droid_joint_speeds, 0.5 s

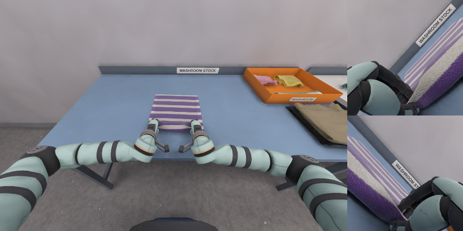R joints 56 43 -66 117 19 -100 117, 552 -96 823, 53 -1 -85, 85 -2 53, 11, tips 13 26 105, 18 50 106, 4 50 106. L joints 63 45 -72 116 20 -97 121, 557 86 823, 53 -2 -85, -85 2 -53, 8, tips 13 -28 104, 17 -48 105, 4 -49 105. Torso joints 178. Base. Head 0 34. Camera 191 0 1295, 69 0 -72, 0 -100 0

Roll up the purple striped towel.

[-0.09, 0.00, 0.05, 0.16, 0.05, -0.16, 0.00, 1.00, 0.000, 0.000, 0.000, 0.000, 0.000, 0.000, 0.000, 0.000, 0.000, -0.09, 0.01, 0.05, 0.17, 0.04, -0.17, 0.01, 0.92, 0.000, 0.000, 0.000, 0.000, 0.000, 0.000, 0.000, 0.000, 0.000, 0.000, 0.000, 0.000, 0.000, 0.00, 0.00]
